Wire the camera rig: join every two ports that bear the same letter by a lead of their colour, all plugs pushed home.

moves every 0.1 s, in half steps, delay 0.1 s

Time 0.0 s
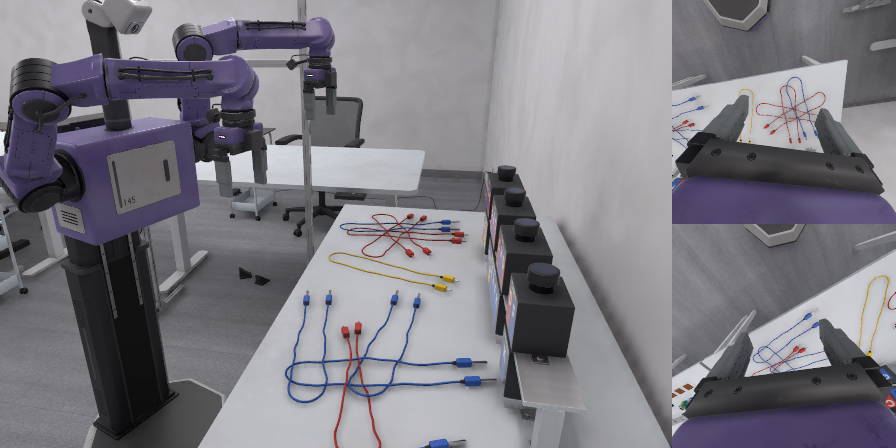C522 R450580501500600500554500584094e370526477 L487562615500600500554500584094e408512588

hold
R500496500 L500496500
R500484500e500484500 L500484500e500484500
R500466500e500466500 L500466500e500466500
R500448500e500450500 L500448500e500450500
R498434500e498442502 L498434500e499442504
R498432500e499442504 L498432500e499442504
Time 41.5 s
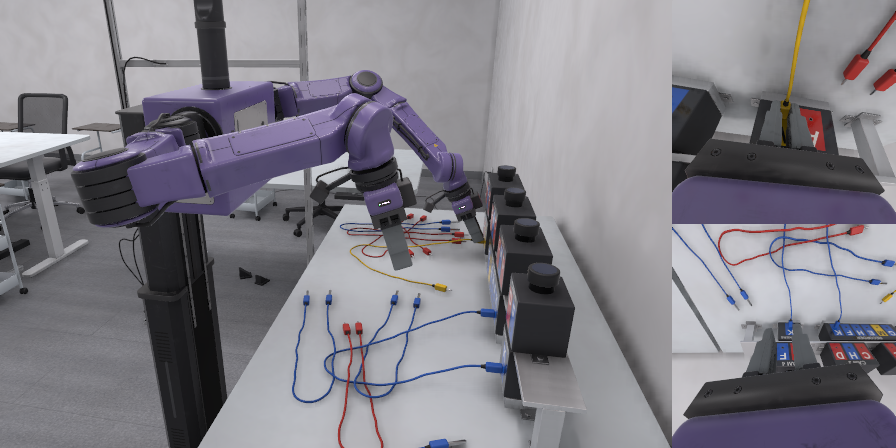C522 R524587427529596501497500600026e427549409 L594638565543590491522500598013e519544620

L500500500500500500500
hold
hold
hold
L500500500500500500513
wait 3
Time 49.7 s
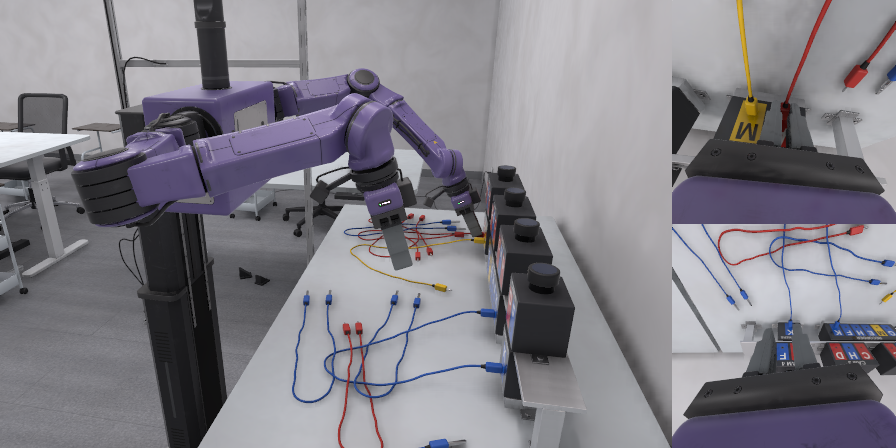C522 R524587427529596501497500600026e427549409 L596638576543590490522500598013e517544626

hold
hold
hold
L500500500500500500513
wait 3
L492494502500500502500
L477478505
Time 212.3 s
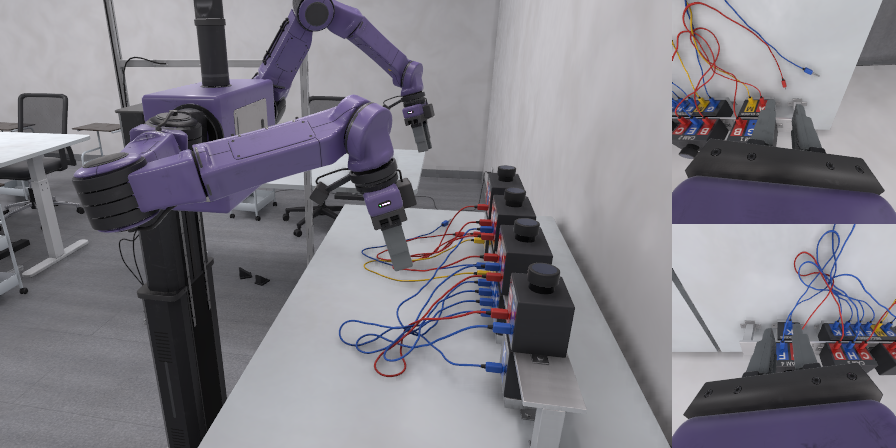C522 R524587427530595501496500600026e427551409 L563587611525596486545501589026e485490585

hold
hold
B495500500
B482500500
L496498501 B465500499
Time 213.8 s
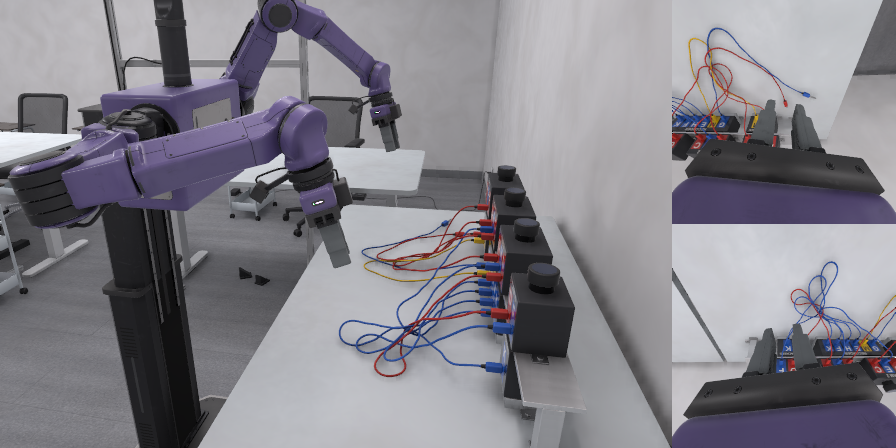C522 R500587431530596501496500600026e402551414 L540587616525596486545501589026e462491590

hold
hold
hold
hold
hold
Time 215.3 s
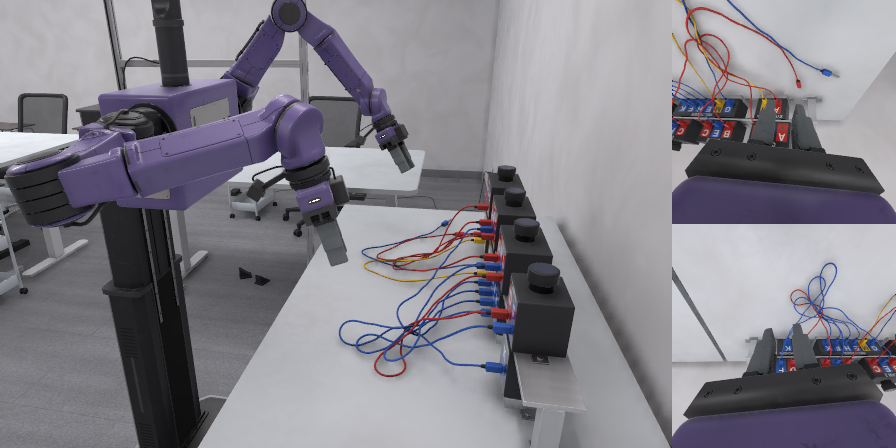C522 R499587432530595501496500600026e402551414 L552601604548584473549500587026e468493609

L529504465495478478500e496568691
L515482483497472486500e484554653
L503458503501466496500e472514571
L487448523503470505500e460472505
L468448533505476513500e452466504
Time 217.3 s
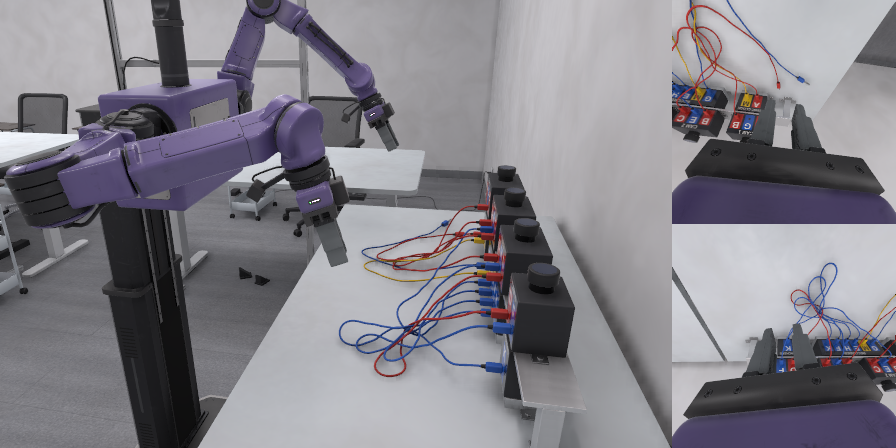C522 R499587431530595501496500600026e402551414 L540586616545588487528500596026e449486628

L493510487497506505500
L484524463495514513500e515512521
L471538433491522523500e527526539
L457548407488532529500e537538556
L445550395487538534500e544554570
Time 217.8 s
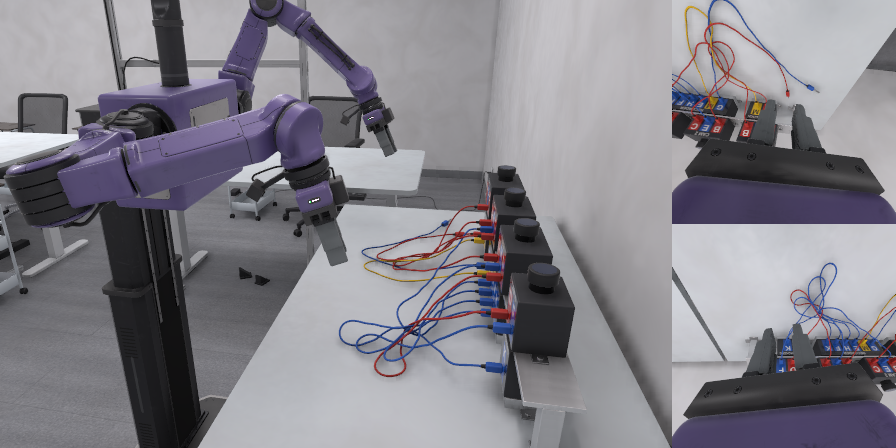C522 R499587432530595501496500600026e402551414 L537590609537591481536506593026e451488631

L438542395487542535500e549570584
L441528406491544533500e547588594
L454512430495540526500e542604599
L477496462501532514500e530616600
L504480499507518503500e517622597
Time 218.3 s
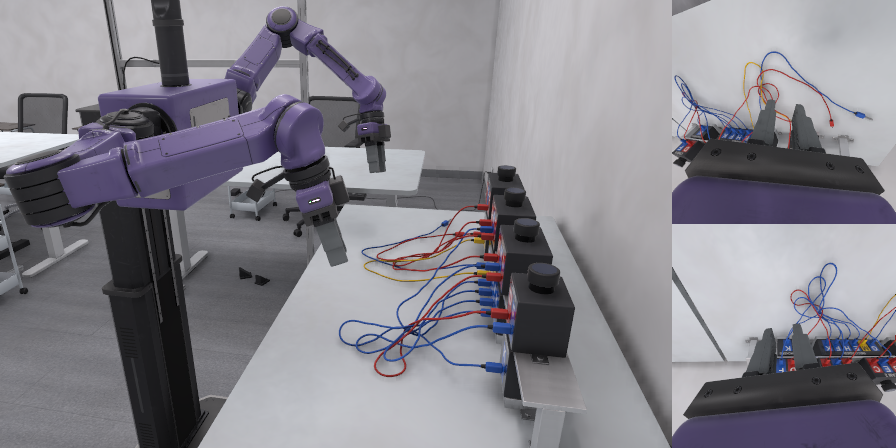C522 R499587432530595501496500600026e402551414 L526597590508595468558522579026e461502647

L528470535510504492500e501620590
L545466568513490485500e487618583
L555464594516480480500e478610570
L555466611516472480500e471598557
L549470612517470482500e470578543
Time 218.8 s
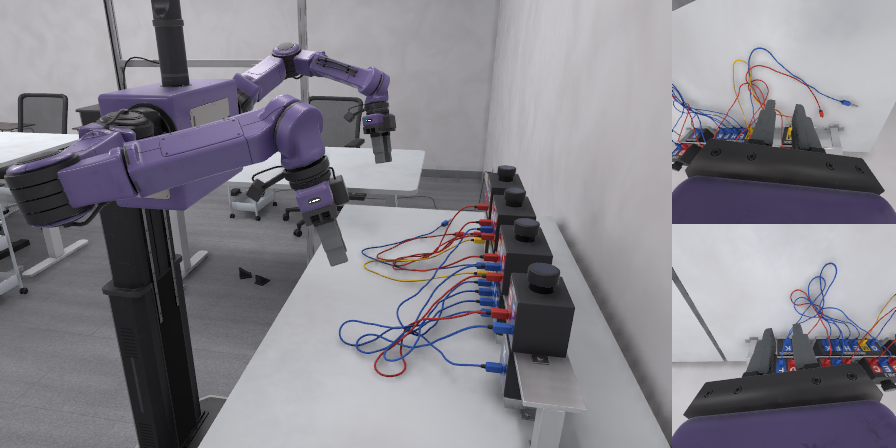C522 R499587432530595501496500600026e402551414 L533591599515596476558511580026e461526665

L538478598513472485500e472562533
L524484573510478490500e480542521
L513492542
L504496518503494497500
hold
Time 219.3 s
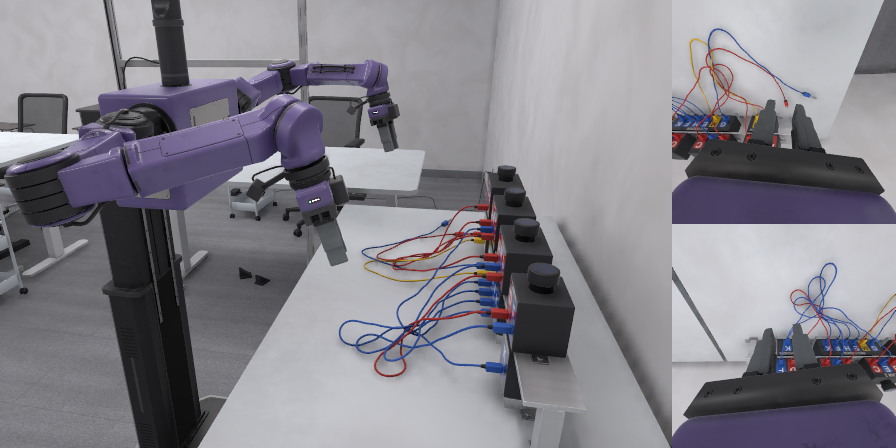C522 R499587432530595501496500600026e402551414 L539587616526596486545501589026e456538671

hold
hold
hold
L521518502500488498500
L544538503499474496500
L569566506499454494500
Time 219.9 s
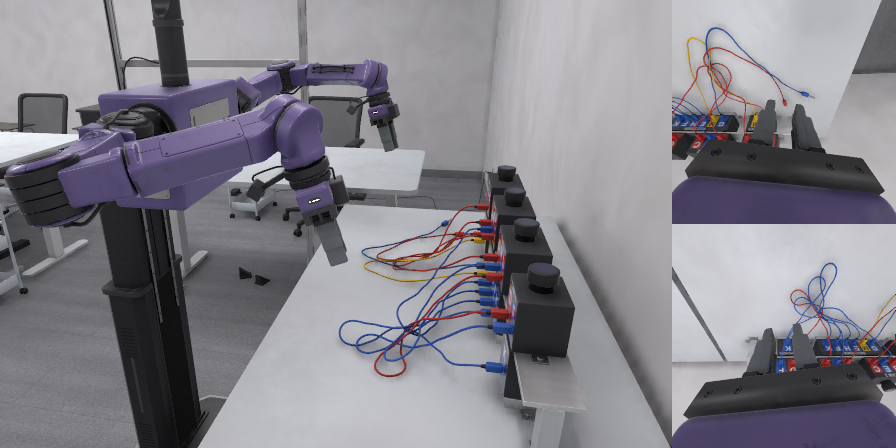C522 R499587432530595501496500600026e402551414 L539587616526596487544500590026e456538671

L585584506498436492500
L592592509497424488500
L592592509499418486500
L588590512499416486500e584482423
L585590512501414485500e587492412
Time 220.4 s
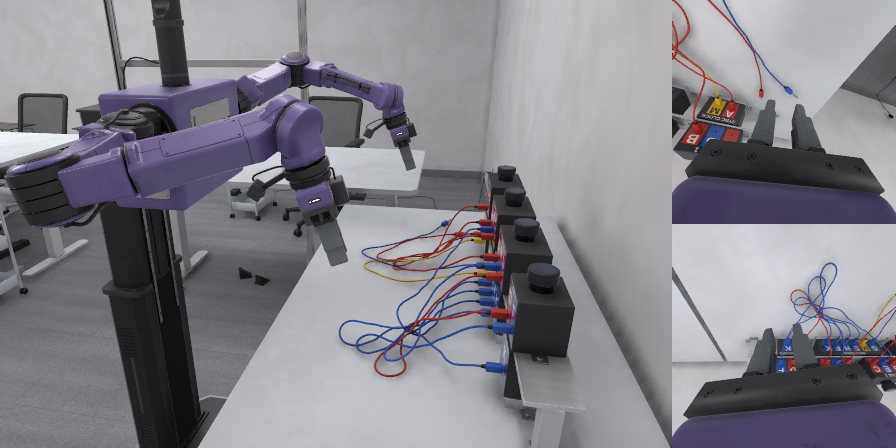C522 R499587432530595501496500600026e402551414 L556603618535594500502500600026e468532662

L585590512503414487500e592506396
L586592512505414487500e595524381
L590594511508416488500e594548365
L590596509508420488500e585580361
L570592503506436490500
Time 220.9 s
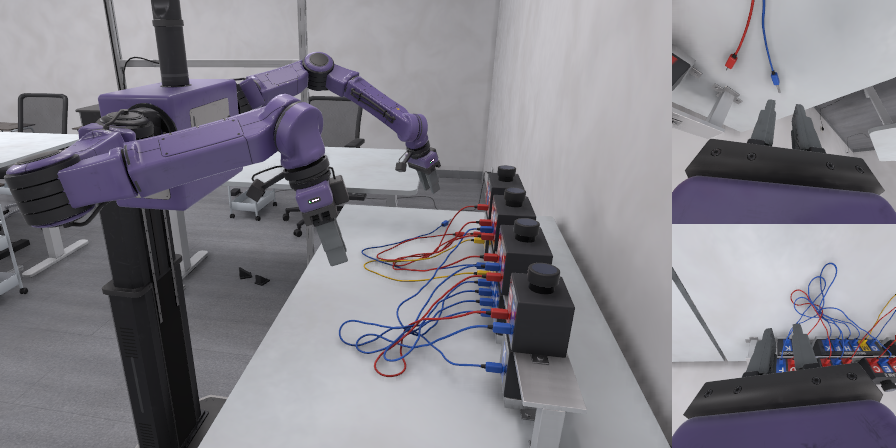C522 R499587432530595501496500600026e402551414 L573621621535591524445499584026e487534641

L547584500502456491500
L524558499501476494500
hold
hold
hold
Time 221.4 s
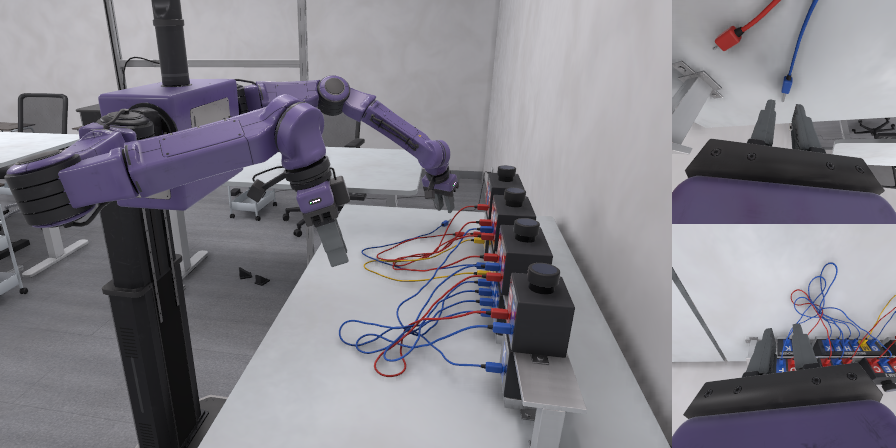C522 R499587432530595501496500600026e402551414 L584636621529588536422500563026e496549623

hold
hold
L500526500
L498550498500502502500
L496566499
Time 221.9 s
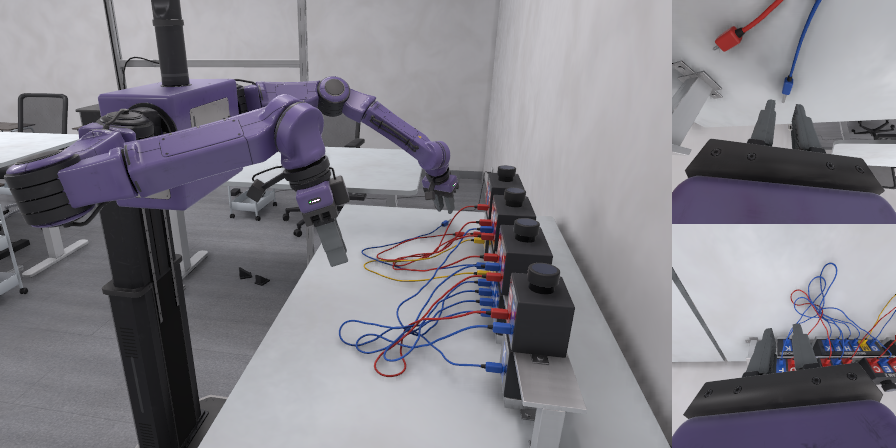C522 R499587432530595501496500600026e402551414 L584637621530588536422501563026e496549623

L498562498
L498544498
L498524500500500498474
hold
hold
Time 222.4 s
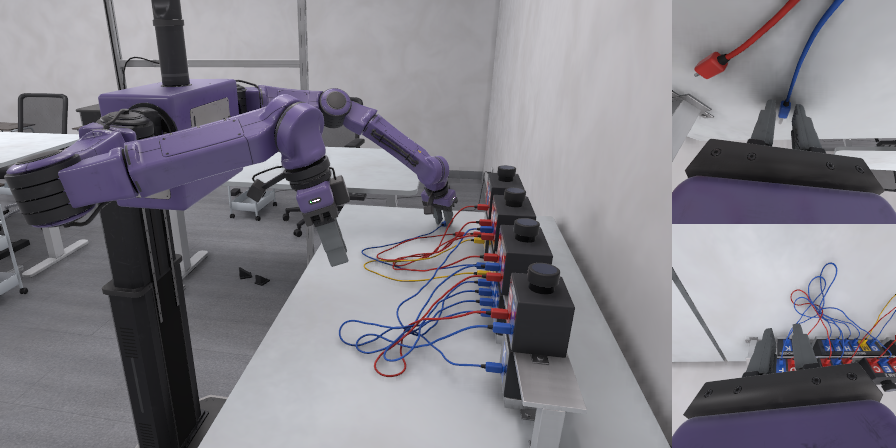C522 R499587432530595501496500600026e402551414 L583647621529589536422500563026e497557619

hold
hold
hold
hold
hold
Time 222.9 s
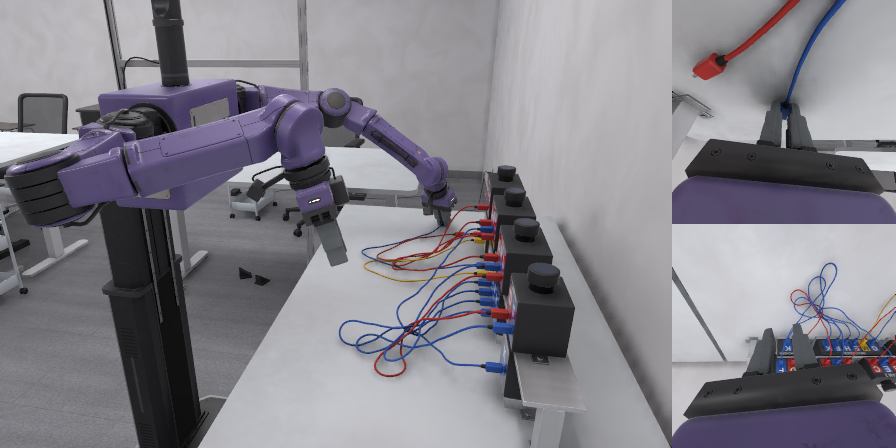C522 R499587432530595501496500600026e402551414 L583648621530588536422501563013e496557619

L500494500
L500472498500502500500
L492444491502506500500
L467426470502518500500e490414547
L435422444500532502500e479394562
L407428422500544502500e466390569
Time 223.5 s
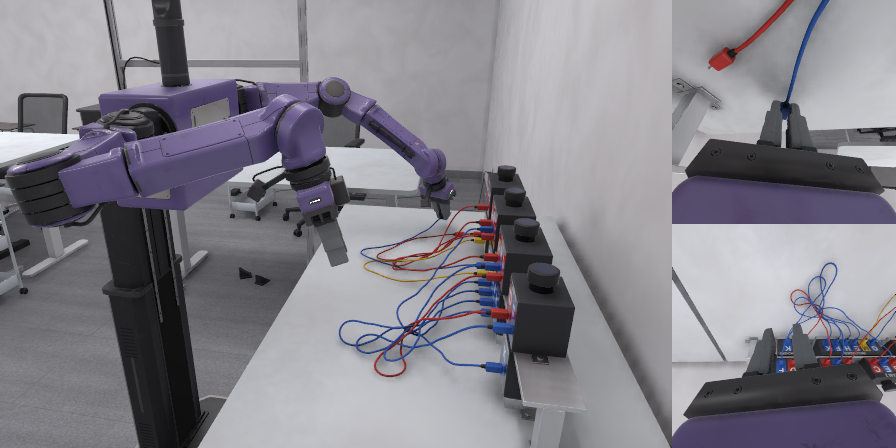C522 R499587432530595501496500600026e402551414 L581640618532588535426500567013e496549622

L392432409498552502500e461400564
L387438402498558502500e455414559
L386440400498564502500e455428555
L386442398500566502500e455440549
L384440400500568500500e456450544
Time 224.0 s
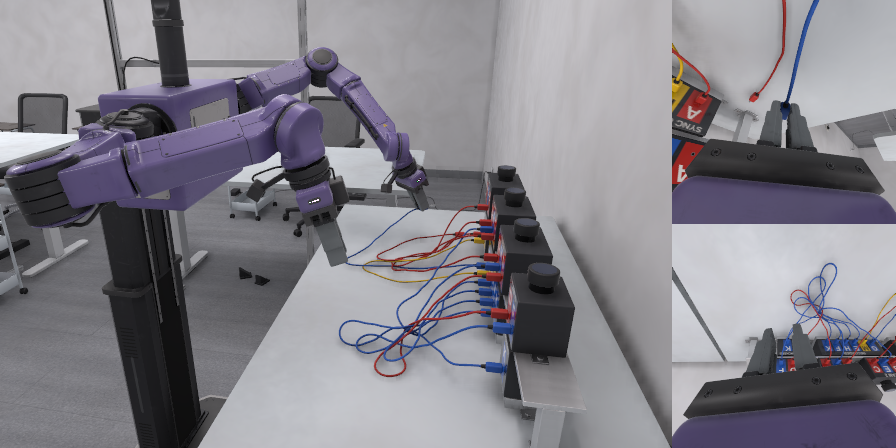C522 R499587432530595501496500600026e402551414 L559626600543588520457500590013e488529635

L384440398500566500500e459458539
L384440398500564500500e462462533
L384440398500562500500e468466521
L385442402500558502500e472466512
L397450412500548502500e480468502
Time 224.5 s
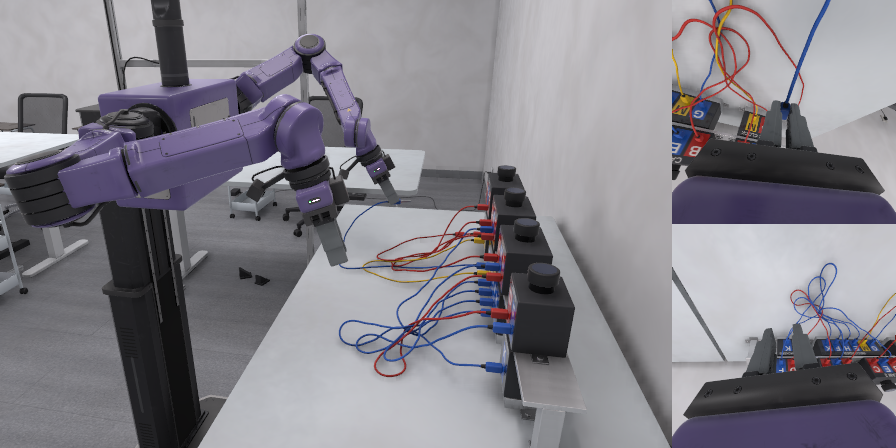C522 R499587432530595501496500600026e402551414 L536614580548588500501500600013e480520643

L413460427500536502500e487474495
L443476453500522500500e492482493
L470488476500512500500
hold
hold
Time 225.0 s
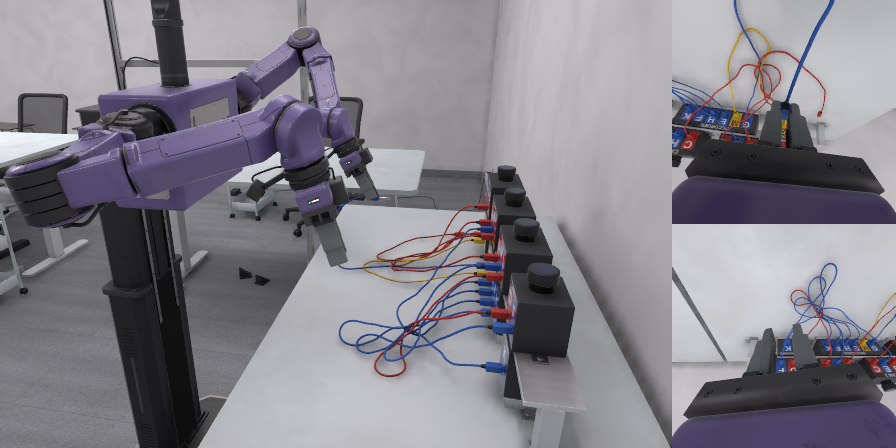C522 R499587431530595501496500600026e402551414 L522608568546588491521500598013e477515643

hold
hold
B504500500
B516500500
B533500500
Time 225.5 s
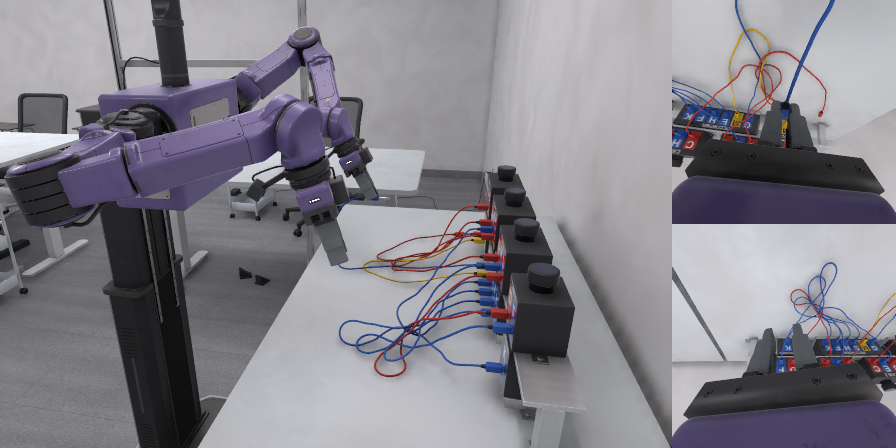C522 R500587431530595501496500600026e403551414 L522607568546588490521500598013e478515642

B545500500
B549500501
B545500501
B533500500
B515500500
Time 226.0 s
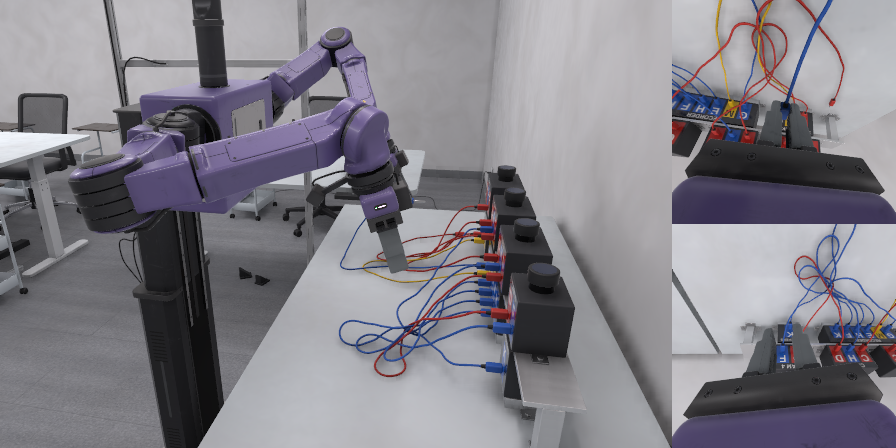C522 R524588426529596501496500600026e424551409 L547609563545589490521500598013e498515638

hold
hold
hold
hold
hold
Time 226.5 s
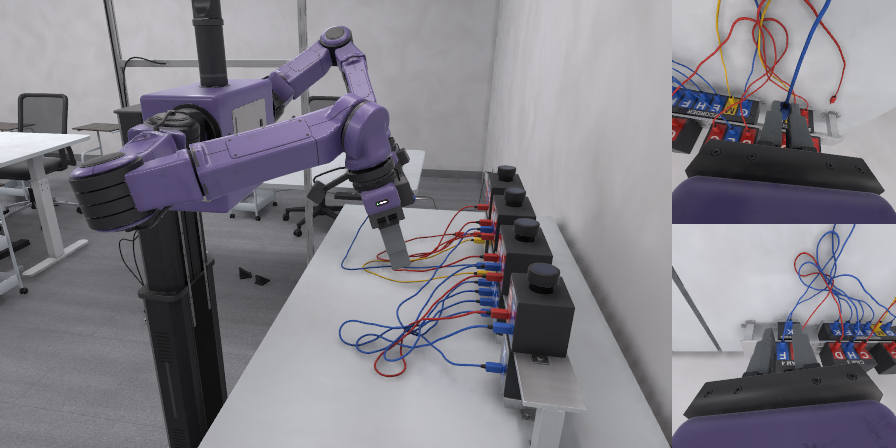C522 R523586427530595501496500600026e427551409 L546607563547588490521500598013e502515637

hold
hold
hold
L498498500
hold
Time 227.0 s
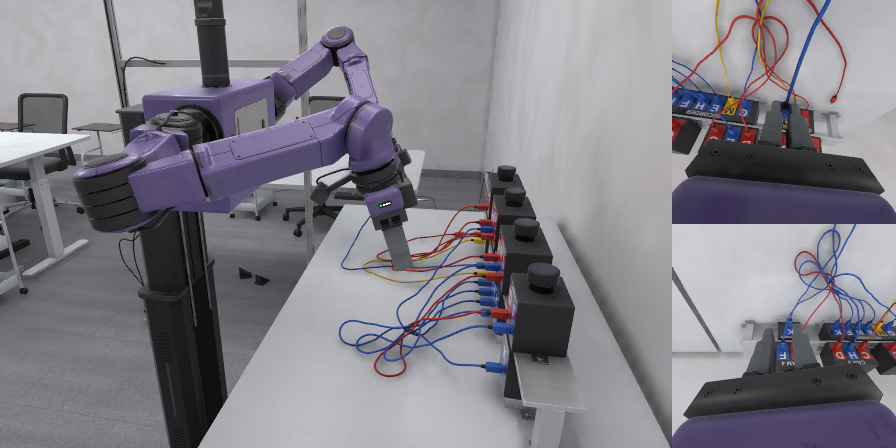C522 R524587426530595501496500600026e427551409 L546607563546588490521500598013e502515637

hold
hold
hold
L519498510
L545496521
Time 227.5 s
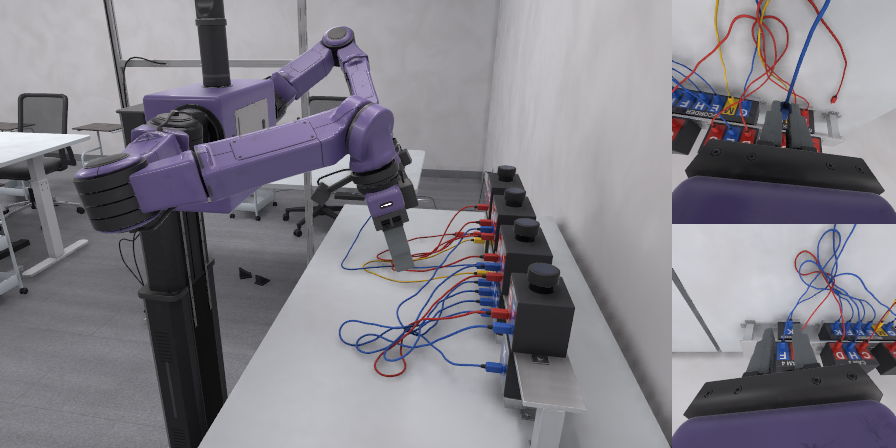C522 R524587426530595501496500600026e427551408 L547607563546588490521500598013e502515637

L577498537
L600498548
L617500557e505532522
L623500558500500498500e511534514
L623510547e522534497
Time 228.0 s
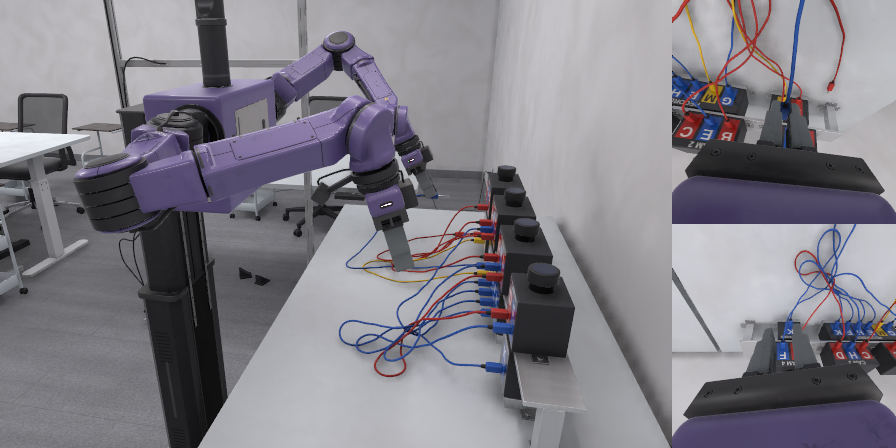C522 R524587426530595501496500600026e427551408 L564607571546588490521500598013e502518640

L617520532e532532479
L597530514
L574530501
L542522495
L520510496
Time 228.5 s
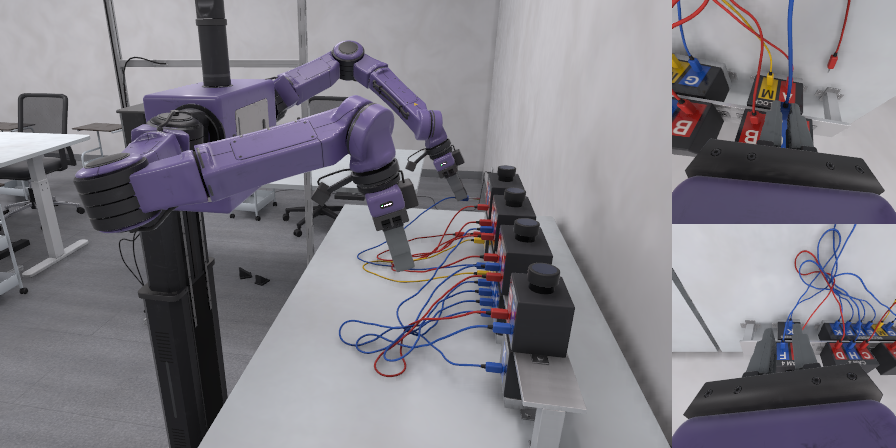C522 R524587426530595501496500600026e427551409 L585612576546588490521500598013e508525637

hold
hold
hold
hold
hold
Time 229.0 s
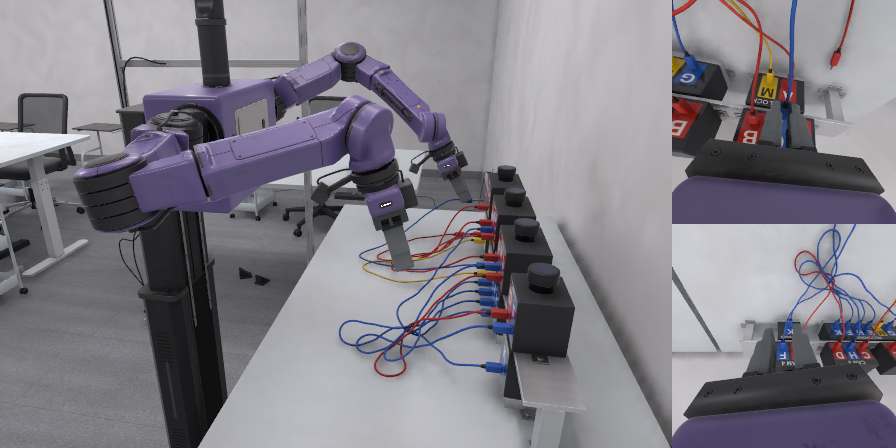C522 R524587426530595501496500600026e427551408 L586612575546588490521500598013e509526635

L503502497500500502500
L507502496
L511502496
L514500497
L514500497
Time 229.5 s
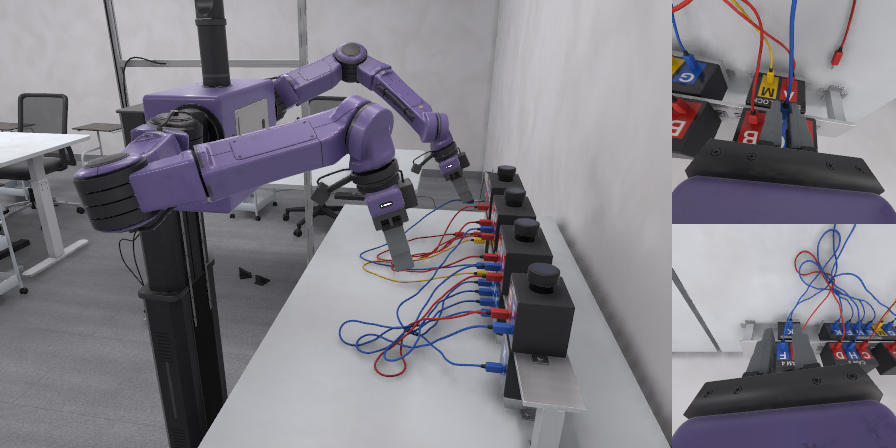C522 R524587426530595501496500600026e427551408 L587613575546588490521500598013e510526634

L514500497
L514500497
L516500497
L518498496
L518498496
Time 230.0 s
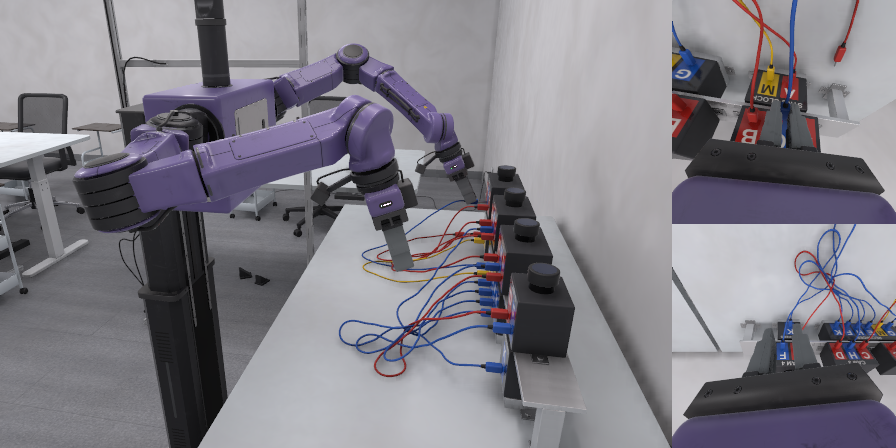C522 R524587426530595501496500600026e427551408 L590613574545589490521500598013e511527632

L516498497
L516498497
L518498496
L518498496
L518498496
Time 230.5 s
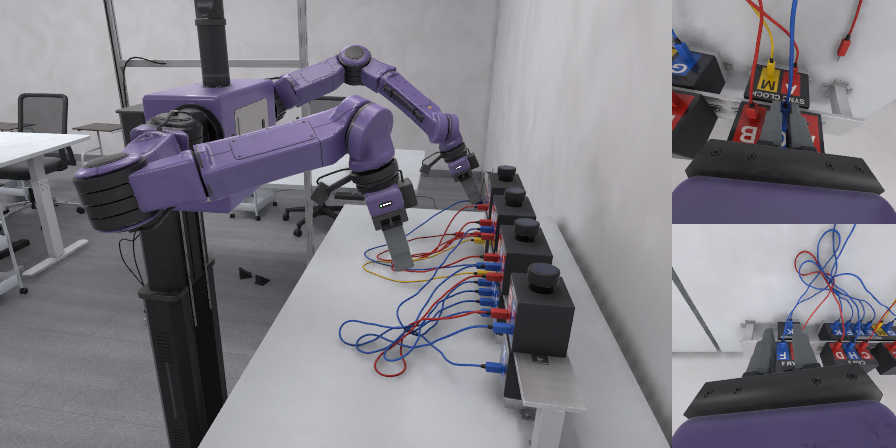C522 R524587426530595501496500600026e427551408 L593613574545589490521500598013e512528630

L520498496
L522498495
L527498494
L530498496
L532498495
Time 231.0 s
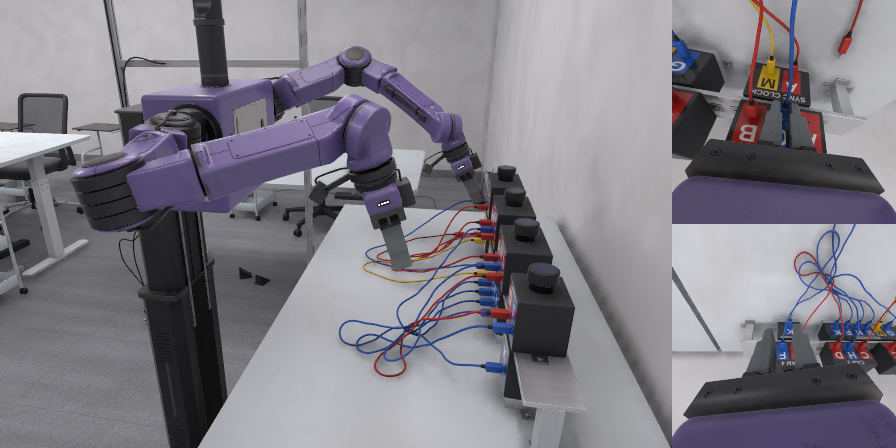C522 R523587427530595501496500600026e427551409 L594613573544589490521500598013e513529629

L532498495e507512492
L531498493e507512492
L533498493
L537498492
L510508498500500502500
